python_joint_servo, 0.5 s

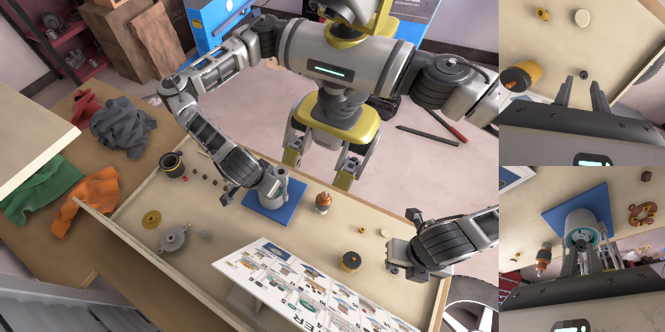R joints 86 21 -88 94 108 -94 -99, 360 -31 974, -37 4 -93, -11 -99 0, 17. L joints 83 77 -97 117 -98 78 -123, 361 339 902, 0 0 -100, -28 96 0, 33. Torso joints 432. Base. Camera 628 167 1586, -40 -38 -83, -55 83 -11
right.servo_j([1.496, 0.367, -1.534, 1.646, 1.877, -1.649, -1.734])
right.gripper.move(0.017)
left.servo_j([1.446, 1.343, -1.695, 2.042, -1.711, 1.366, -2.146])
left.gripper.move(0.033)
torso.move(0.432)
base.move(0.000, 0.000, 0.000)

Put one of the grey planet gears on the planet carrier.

right.servo_j([1.450, 0.369, -1.558, 1.650, 1.832, -1.614, -1.742])
right.gripper.move(0.007)
